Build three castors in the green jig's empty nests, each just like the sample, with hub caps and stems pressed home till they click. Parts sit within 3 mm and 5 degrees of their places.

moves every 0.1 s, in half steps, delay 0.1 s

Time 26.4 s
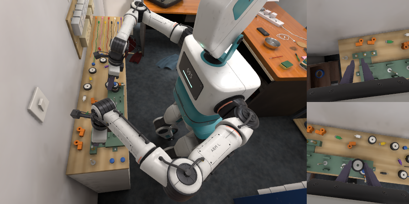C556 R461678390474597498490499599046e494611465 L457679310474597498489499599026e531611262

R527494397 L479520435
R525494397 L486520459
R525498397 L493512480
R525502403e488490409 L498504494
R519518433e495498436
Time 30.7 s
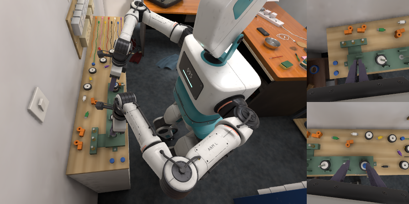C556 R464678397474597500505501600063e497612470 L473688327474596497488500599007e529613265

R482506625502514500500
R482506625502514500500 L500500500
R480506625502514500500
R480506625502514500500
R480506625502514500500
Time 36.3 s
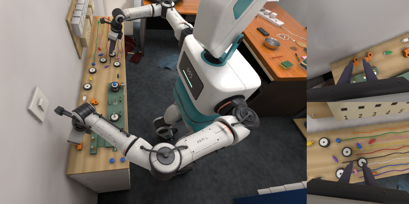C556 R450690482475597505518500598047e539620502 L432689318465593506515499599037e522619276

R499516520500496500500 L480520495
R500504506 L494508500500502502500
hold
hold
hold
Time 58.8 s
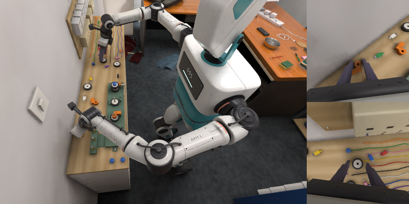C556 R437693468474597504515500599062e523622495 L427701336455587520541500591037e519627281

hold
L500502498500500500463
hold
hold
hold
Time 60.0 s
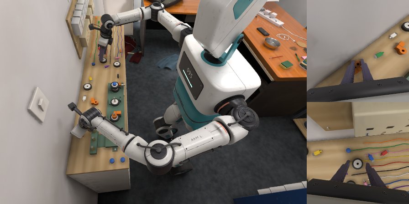C556 R437693468474597504515500599062e523621495 L428699336454587520541500591022e520626281

L534436498500492500500
L534450492500466500500
L535472488500438498500
L543482486500424498500e495462518
L553482485500422500500e493466524
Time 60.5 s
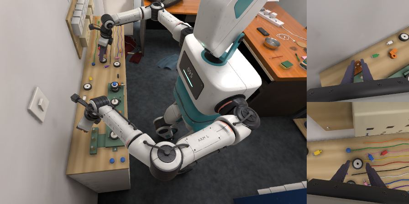C556 R437693468474597504515500599062e523621495 L436685334451587508517500599022e522615276

L563482483500422500500e491472530
L569484483500420500500e488478535
L571486483500420498500e488482539
L573484484500422498500e488486539
L575484486500422498500e488492539
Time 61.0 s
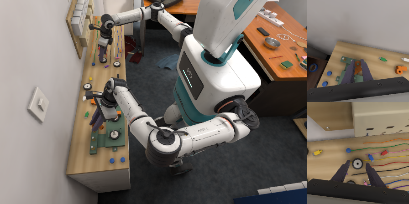C556 R437693468474597504515500599062e523622495 L452681329457586473447500585022e519608284

L575486488500420498500e490496536
L567490491500424498500e490502536
L552498493500432498500e492498534
L538516496500458500500e497492520
L526528497500484500500e500496504
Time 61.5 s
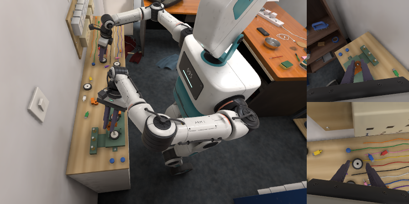C556 R437693468474597504515500599062e523622495 L470677326485587452405500530022e517606293

L516522499e500504496
L506510500
hold
hold
L498502500500504500500
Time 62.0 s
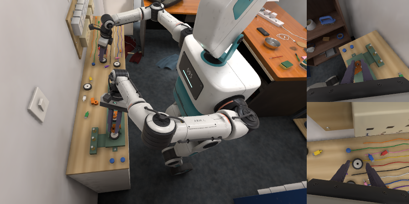C556 R437693468474597504515500599062e523622495 L474682325488586451403500523022e516606294

L498506500500508500500
L500510500
L500516500
L498524500
L498530500
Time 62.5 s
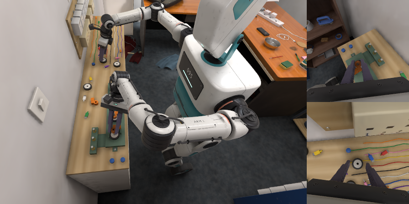C556 R437693468474597504515500599062e523622495 L474684325487586452404500527022e516607293

L500530500
L500524500
L500514502
L500508502
L502504500500496500500
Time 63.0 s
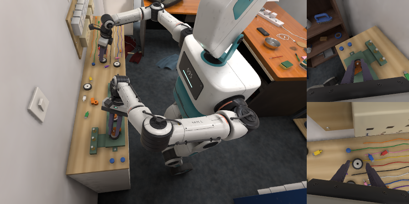C556 R437693468474597504515500599062e523622495 L474690326487586452404500527022e516611294

L502502500502494500500
L500502500500504500500
L498502500500512500500
L500504500500506500500
L500504498500496500500
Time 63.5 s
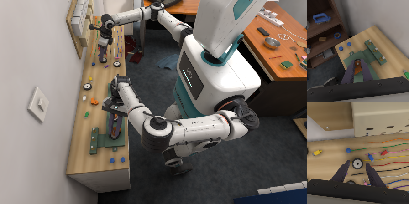C556 R437693468474597504515500599062e523622495 L474691326485587453404500529022e516611293

L500506498
L500506500
L500506500
hold
hold
L500498500
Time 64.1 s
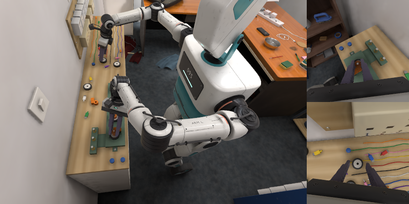C556 R437693468474597504515500599062e523622495 L474691326487587452404500527022e516612293

L500492500
L500490500
L500494500
hold
hold
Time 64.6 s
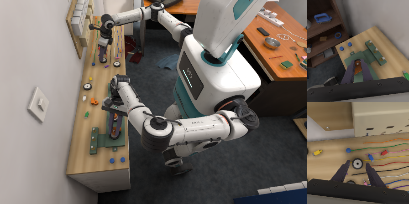C556 R437693468474597504515500599062e523622495 L474690326486587452404500527022e516611293

L500502500
L500506500500498500500
L500506500
L500504500
L500502500500494500500
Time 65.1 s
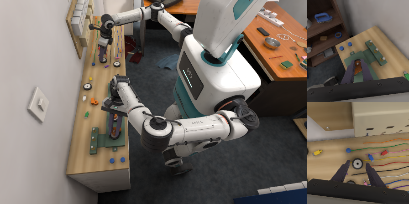C556 R437693468474597504515500599062e523622495 L474690326487587452403500526022e516612294

L500502500500492500500
L500502500500504500500e500492502
L500500500500516500500
L500502500500510500500
L500502500500496500500
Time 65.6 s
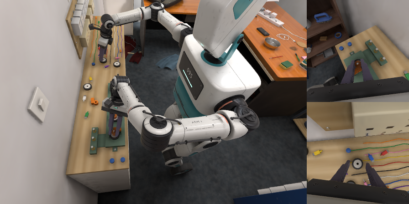C556 R437693468474597504515500599062e523622495 L474691326486587452404500529022e516611293

L500504500500492500500
hold
hold
hold
R498512500 L500504500
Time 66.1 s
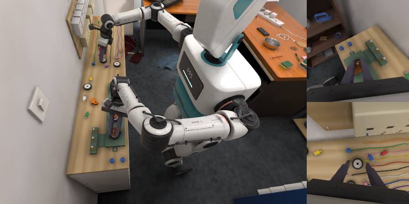C556 R437693468474597504515500599062e523622495 L474691325487587452404500526022e516611294

R498524500 L500508500
R498534500 L500510500
R498534500 L500506500500500500515
R498526500
R500514500
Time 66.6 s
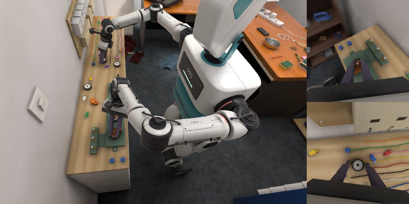C556 R436700468474597504515500599062e522623494 L474693325487587452404500526022e516612294

R502506500
hold
L500500500
R500500500500500500460
R500500500500500500460
R500500500500500500460
hold
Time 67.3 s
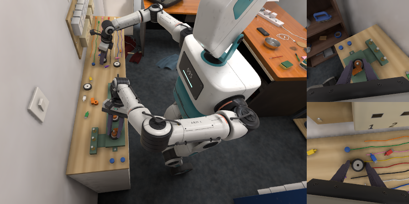C556 R436701468474597504515500599062e522623494 L474693325487587452404500526037e516612294

hold
R500500500500500500490
R500500500500500500490
R500500500500500500490
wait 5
R500474498 L500476498
R502448492 L502454494
R507432472 L507446482
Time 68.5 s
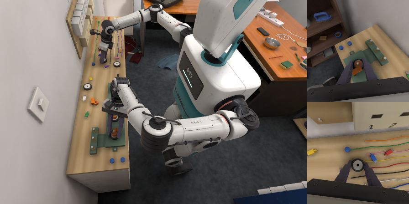C556 R436700468474597504515500599049e522623494 L474691325487587452404500526037e516611294

R515432447 L513454471502504498497
R522448423500496498500e484486493 L514472463508514496500
R529470407500492498500e481490489 L516490459512522493500
R529484401500492500500e475494485 L521508447514528491500
R529488399500492500500e469498480 L527518437516530491500
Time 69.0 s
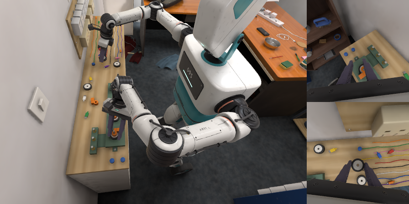C556 R441685452474597503512500599049e520620493 L477681317485590458407501536037e521605280

R531486399500492500500e463496474 L529522433516528491500
R531486399500494500500e460496466 L529522435516526491500
R529488401498494498500e458492464 L523522447514524493500
R529490401498492498500 L518524463510520493500
R529488401500492500500 L511532477
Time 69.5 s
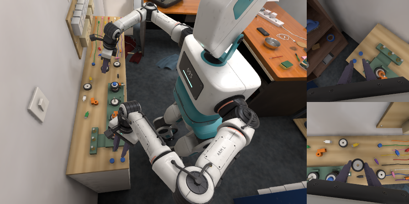C556 R449681425474597502506500600049e510619485 L484687301483596477419500559034e537608256

R529488401500494500500 L507536484502502498500
R529486399498494500500 L502524492
R531486399498494500500 L500508498
R531488401500492500500
R529488401500492500500
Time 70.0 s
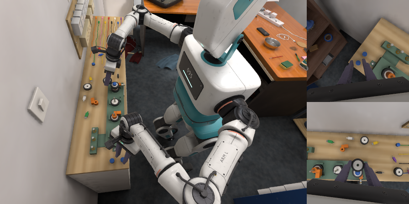C556 R457678398474596500500500600049e497617470 L486693297484597480422500563034e541612252

R529486399498494500500e464484420
R529486399498494500500 Le498492504
R529488399500492500500
R529490401500492500500
R529504405498494500500
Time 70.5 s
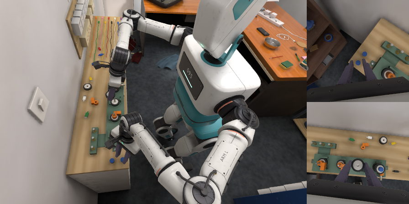C556 R465674370474597499493499600049e487614446 L486693297484597480422500563034e541611252

R526518413498494500500
R517536443 L500500500
R507544474
R502532494
hold
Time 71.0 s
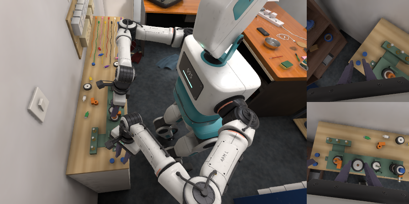C556 R471681352474597498489500599049e484616429 L486693297484597480422500563034e541611252

hold
hold
R500502500
R500506500
R500512500
R500518500 L500502500
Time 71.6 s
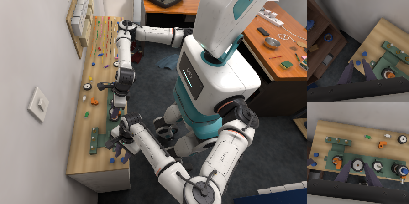C556 R471682352474597497489500599049e484617429 L486693297484597480422500563034e541611252

R500524500 L502518500
R500528500 L504534502
R500520500 L502540502
R500510500 L500534500
R500504500 L502520500
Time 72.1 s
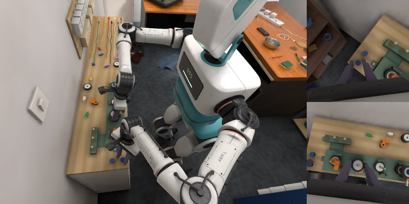C556 R471688352474597497489500599049e484620429 L486699297484597480422500563034e540614252

hold
hold
R500500500500500500514 L500500500500500500466
hold
hold
hold
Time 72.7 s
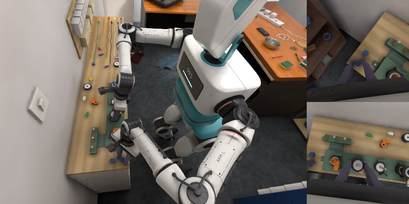C556 R471689352474597497489500599049e484621429 L486702297484597480422500563034e540615253

hold
hold
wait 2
R498476504 L500474504
R491454512 L499450512
R468460534 L502444534500508500500
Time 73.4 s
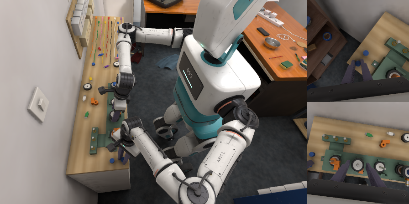C556 R471687352474597497489500599063e484620429 L486700298484597480422500563021e540615252

R445482559 L503454562500518500500e475472529
R432502575 L500466588498524500500e460472544
R432512579 L495474604500528500500
R432518579 L485478607500530500500
R432518577 L475478605500530500500
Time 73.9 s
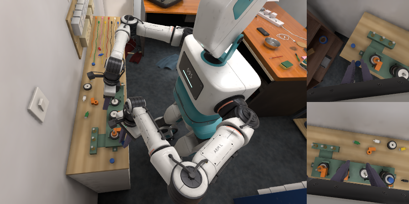C556 R457683368474597497489500599063e486618444 L486688316480596483434500575021e532608262

R430518579 L465476602502528500500
R430516579 L455476600502528500500e460490578
R430516577 L451480592500526500500e466490576
R430518577500498500500 L450484580500522502500e472498571
R432518577 L461496556502516502500e484506545
